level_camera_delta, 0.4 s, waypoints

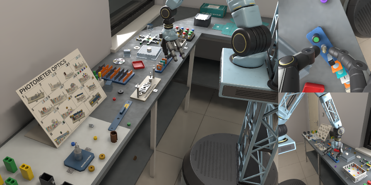R 180 839 1631, 4 100 -6, 49 -7 -87, 19, tips 0 -22 176, 30 125 157, 0 20 178, -30 125 157. Base. Camera 888, -1 58 82, 100 1 0

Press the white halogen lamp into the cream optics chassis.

R500505500500501500499t500502500i500500500m500498500r500500500 B501500500
